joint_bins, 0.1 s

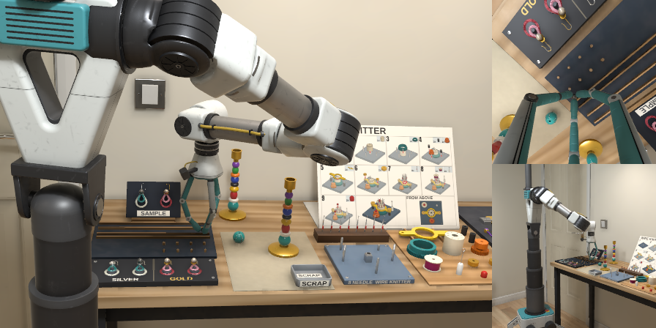R joints 45 45 -76 114 54 -85 34, 464 -175 49, 0 -1 -100, 85 53 0, 9, tips 0 -10 199, 10 6 199, -9 6 199. Torso joints 522. Base. Camera -911 -409 720, 94 9 -33, 12 -99 7

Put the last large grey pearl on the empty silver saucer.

130 127 123 134 126 127 109 0 128 128 128 128 128 128 128 128 128 128 128 128 128
